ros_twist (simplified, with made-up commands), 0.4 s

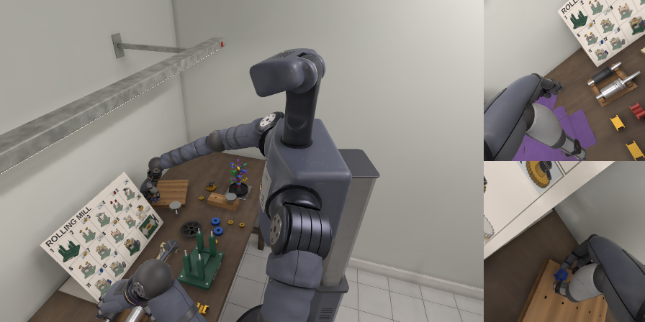R 615 -455 47, -27 -13 -95, 96 -9 -26, 9, tips 15 30 125, 15 65 126, 7 43 74, -10 40 66, -21 39 59. L 455 239 289, 0 0 -100, -95 30 0, 96, tips 15 12 123, 21 -106 124, 4 -106 125, -13 -107 122, -28 -104 102. Base. Camera 190 622 981, -1 -84 -55, -100 0 1

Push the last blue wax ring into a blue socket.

right_twist: {linear: {x: 0.000, y: 0.000, z: 0.025}, angular: {x: 0.00, y: 0.00, z: 0.00}}
right_gripper: {position: 0.000}
right_thumb: {thumb_x: 0.003, thumb_y: 0.009, thumb_z: -0.005}
right_index: {index_x: 0.001, index_y: -0.005, index_z: -0.004}
right_middle: {middle_x: 0.000, middle_y: 0.000, middle_z: -0.008}
right_ring: {ring_x: 0.000, ring_y: 0.000, ring_z: -0.006}
right_little: {little_x: 0.001, little_y: 0.000, little_z: -0.008}
left_twist: {linear: {x: 0.000, y: 0.000, z: 0.000}, angular: {x: 0.00, y: 0.00, z: 0.00}}
left_gripper: {position: 0.096}
left_thumb: {thumb_x: 0.000, thumb_y: 0.000, thumb_z: 0.000}
left_index: {index_x: 0.000, index_y: 0.000, index_z: 0.000}
left_middle: {middle_x: 0.000, middle_y: 0.000, middle_z: 0.000}
left_ring: {ring_x: 0.000, ring_y: 0.000, ring_z: 0.000}
left_little: {little_x: 0.000, little_y: 0.000, little_z: 0.000}
cmd_vel: {linear: {x: 0.000, y: 0.000}, angular: {z: 0.000}}
